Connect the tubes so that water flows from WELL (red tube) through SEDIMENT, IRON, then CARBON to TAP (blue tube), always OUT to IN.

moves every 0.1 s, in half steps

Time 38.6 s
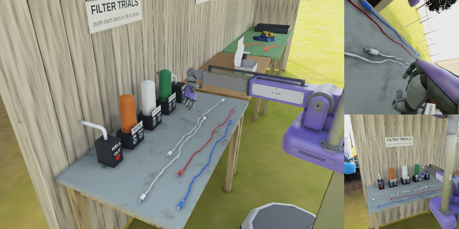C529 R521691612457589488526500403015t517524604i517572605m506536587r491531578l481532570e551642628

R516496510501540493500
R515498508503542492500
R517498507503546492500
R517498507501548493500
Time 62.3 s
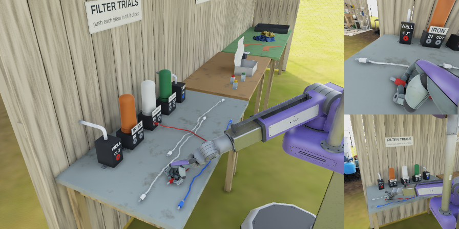C529 R497710470467586460423500564000t519534603i519559603m506536585r492531577l482532569e560663482

Rt504530478i507474475m500498496r500499496
Rm500498496r500499496l502499496
Rt504530478m500498496r500499496l501499496
Rm500499496r500499496l501499496
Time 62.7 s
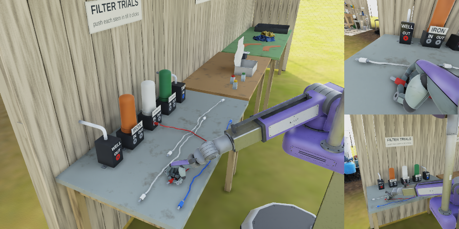C529 R497710470467586460423500564000t519535603i519559603m506533580r492530573l483530564e560663482

Rt503529477m500499496r500499496l501500496
Rm500499496r500499496l501500497
R499494503i507473475m500499496r500499496l501500497
R500482504m500499496r500499496l500500498
R500464509500504500500t503526479i507474476m500499496r500499496
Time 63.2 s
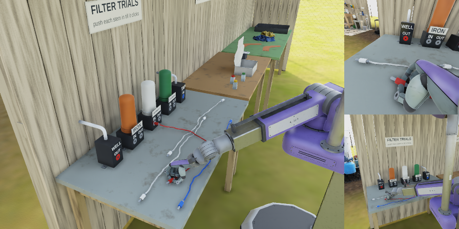C529 R496709470467586460423500564000t518536603i519560603m507532575r492528568l484530559e560662482

R501452515500512500500t503523483i506476480m501499496r500500496l500500498
R500448527500524500500t502519487i505479485m501499496r500500496l500500497
R499452534500536500500t501515490i504482488m500500496r500500496
R499460543502546499500t501513492i504484490l500501499
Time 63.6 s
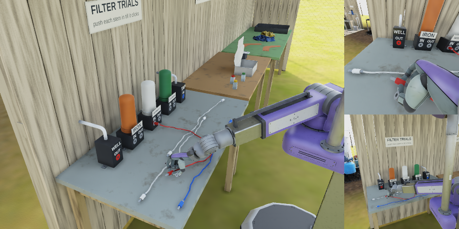C529 R496701474463586465432501574000t519536604i519560604m507531570r492528564l483530556e560654482

R499466547502552499500t501516490i504481487m500501499r500501498
R499474547502552499500t502519487i505478484m500501501l501501501
R498480546502548499500t503522484i506476481
R499486543501544497500t503525481i506475478
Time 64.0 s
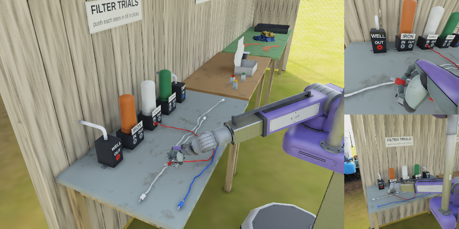C529 R496696483454586479459501591000t518536604i519559604m507532569r493529563l483531555e556650478

R499488538501540497500t504528478i507474475r499500500
R498490532501536497500t504529477i508473473l500500502
R500492527502530499500
R500494522502528499500t503525481i506475478r500500499l500500501
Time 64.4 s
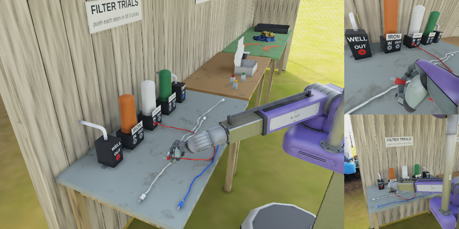C529 R495694489452587489480501598000t518536604i519559604m507532569r492529564l483531556e551648477

R501496520502526499500t503522485i506478482m500499499r500500497l501500498
R500496518501524497500t502518488i505481486m500499498
R500496518499520498500t501513492i503484490
R500496513500514500500m500501500r500500499l500500501
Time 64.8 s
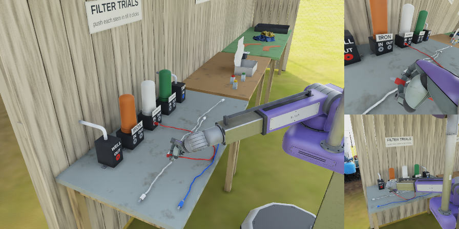C529 R495693493452587498496500600000t519536604i519560604m507531568r492528562l483531554e547648475

hold
R502498504
Ri503484489m500500501r499501501l501500502
hold
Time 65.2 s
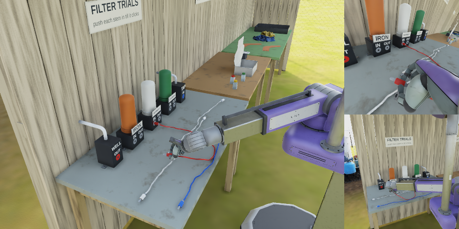C529 R495693495451587500501500600000t518535604i520560604m507532569r492528562l482531555e546648475

hold
hold
hold
B501501500
B506508500
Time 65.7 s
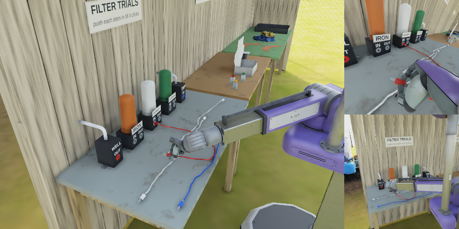C529 R495693495451587500501500600000t518535604i519560604m507532570r492529564l483531556e546648475

B514519500
B522532500
B529541500
B533548500
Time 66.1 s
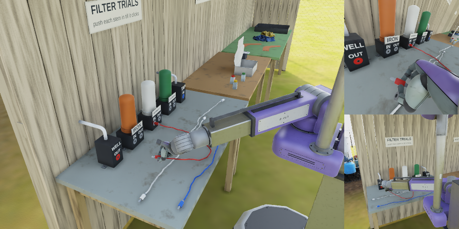C529 R478693490451587500501500600000t518535604i519560604m507532570r492529564l483531556e532648471

B535550499
R501498502 B533547499
B529541500
B522532500
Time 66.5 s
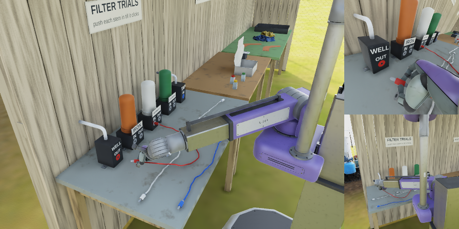C529 R456693483451587500501500600000t518535604i519560604m507532570r492529564l483531556e510648465

R505494502500500500500 B514520500
hold
hold
hold
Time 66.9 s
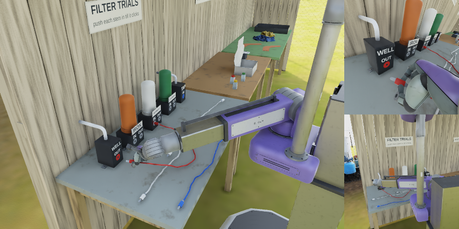C529 R453693483451587500501500600000t518535604i519560604m507532570r492529564l483531556e504647463

hold
hold
hold
hold
R499500507500506500500
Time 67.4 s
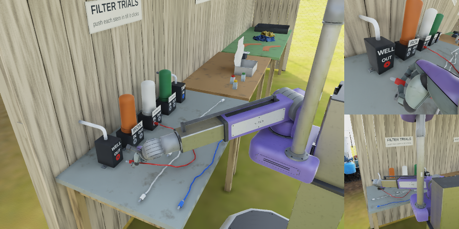C529 R452693482452587500501500600000t518535604i519560604m507532570r492529564l483531556e504648463

R494502514500514500500
R491504522500520500500
R488506529500524500500
R484510535500530500500
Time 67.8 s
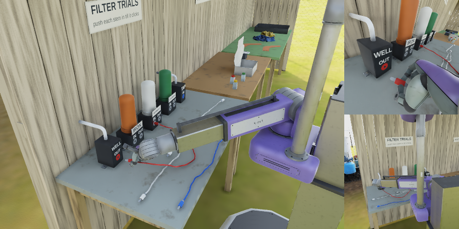C529 R451694486452587506512500599000t518535604i519560604m507532570r492529564l483531556e499649463

R478514540499534498500
R473520543499534498500
R469522540499530498500
R472522532500522500500
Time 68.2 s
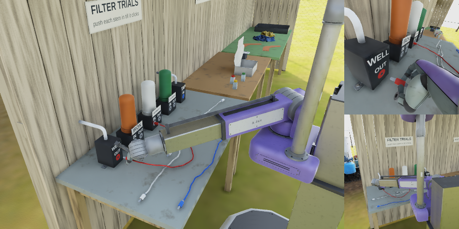C529 R446698494455588515533500594000t518535604i519560604m507532570r492529564l483531556e487652466

R476518523500512500500
R486510512
hold
R501498502
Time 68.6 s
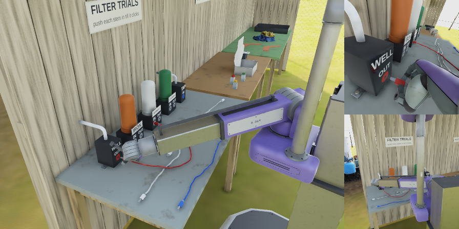C529 R442701497456588518538500593000t518535604i519560604m507532570r492529564l483531556e481654468

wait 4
R504498500t502513493i504484488r500500499
hold
hold
hold
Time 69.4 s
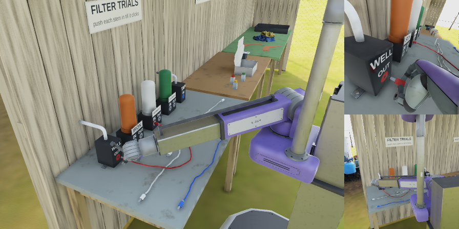C529 R443701497456588518538500593000t519535604i519559604m507532570r492529564l483531556e482654468

R488500504498500496500
R479502508497500495500
R476502510
R482500509
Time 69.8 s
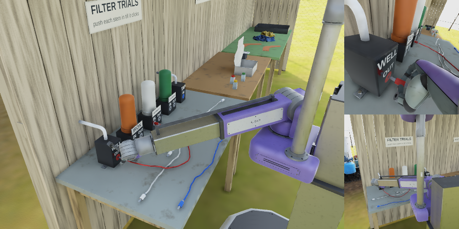C529 R440701498458589517538500593000t519535604i519559604m507532570r492529564l483531556e478654469

R487498509500502500500
R490498507
R491498505500502500500
R490498503500502500500t502515491i504483487
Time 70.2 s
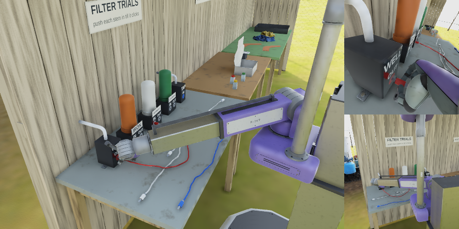C529 R437702499458589517539500592000t518535604i519559604m507532570r492529564l483531556e475654470

R485498505500504500500t503519489i505480485l501500501
R481500507500504500500t503521487i505478482
R477502507500506500500t504524484i506476479
R477502507500506500500t505527481i507475476
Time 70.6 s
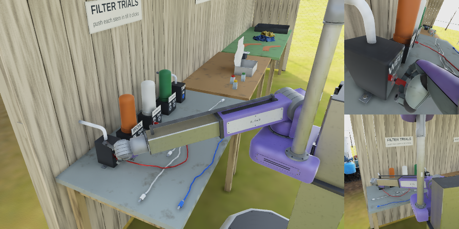C529 R436702499459589518541500591000t518535604i519559603m507532570r492529564l483531556e472655470

R471502508500506500500t505529477i507473474
R467502510i507473475
R469504509
R479504506t508527479
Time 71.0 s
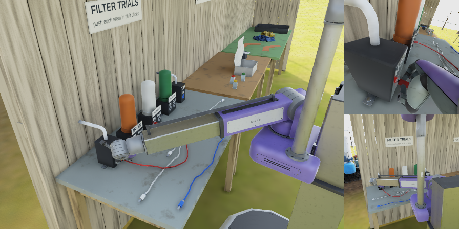C529 R433701500459589520545500589000t513538602i519561602m507532570r492529564l483531556e468655470

hold
hold
R491504505499494498500
R500502504499490498500
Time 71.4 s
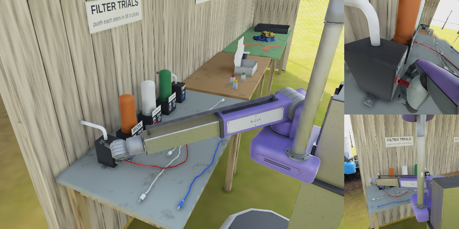C529 R433701500459589520544500590000t513538602i519561602m507532570r492529564l483531556e468655470

R506500504499488498500
R508498503499490498500
R508498503499492498500
hold
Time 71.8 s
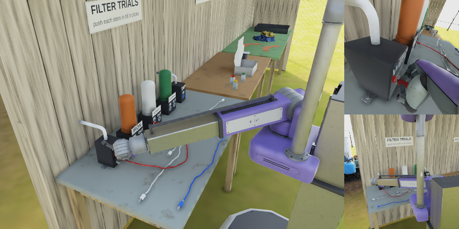C529 R434701500459589517539500592000t515538603i519560602m507532570r492529564l483531556e472654471

Rt507527476i507473477
hold
hold
R503498501
hold
hold
hold
R503498501
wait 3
Rt505521484i505479486
Rt501507496i501493497r500500499l500500501
Rt500499500i500501500r500500499l499500500
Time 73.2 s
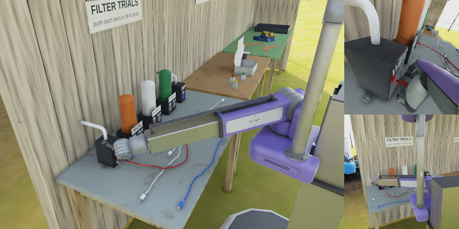C529 R434701500459590517538500592000t515537604i519561603m507532570r492529564l483531556e472654471

Rr499500500l501500500
Rt500499499i500500499r499500500l501500500
Rt500499499i500500499r500500501l501500500
Rt500497499i499502500r501500500
Rt501491500i499507502m500500503r500500503l500500505
Rt501490501i498509503m500502510r500499506
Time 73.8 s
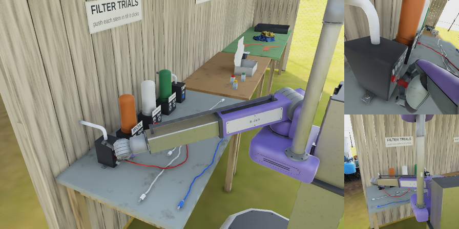C529 R434701500459590517538500592000t515534603i518564602m507532570r492529564l483531556e472654471

Rt502494500i499506502m500502509r499501509l500501507
Rt502499500i500501501m499502509l500500507
Ri500498501m499503508r499503507l500501509
Ri500498500m499502507r500501503l500500505
